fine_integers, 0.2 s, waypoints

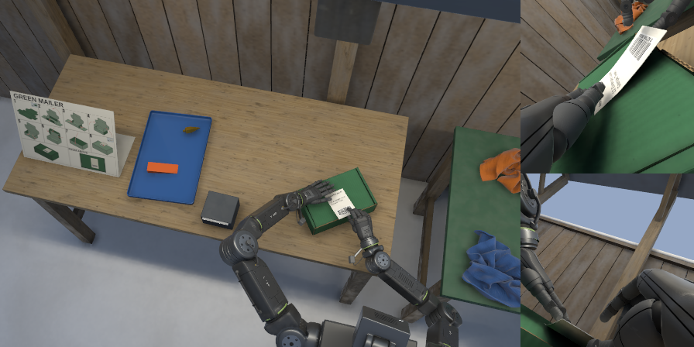R 575 127 915, 69 55 -46, 43 20 88, 12, tips 12 21 104, 13 55 105, 5 37 63, -9 34 55, -18 33 50. L 615 254 852, 16 -15 -98, -71 67 -22, 25, tips 46 -87 62, 23 -120 81, 4 -128 87, -15 -121 82, -33 -103 71. Base. Camera -109 250 2594, 41 12 -90, 24 -97 -2
57461,12747,91462,11612,20944,13420,1176,1214,2121,10438,1308,5451,10506,541,3663,6263,-850,3389,5537,-1797,3269,4996,61497,25405,85229,-12120,27838,-3064,2452,4634,-8722,6234,2278,-12043,8100,363,-12824,8669,-1471,-12143,8233,-3327,-10344,7150,0,0,0

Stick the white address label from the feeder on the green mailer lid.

57505,12767,91441,11615,20950,13410,1009,1198,2128,10437,1305,5091,10503,536,3613,6239,-854,3401,5526,-1765,3312,4968,60785,25524,86751,-12168,27875,-2922,2467,4581,-8739,6241,2244,-12003,8182,356,-12713,8533,-1473,-12139,8239,-3325,-10346,7147,19,-28,1
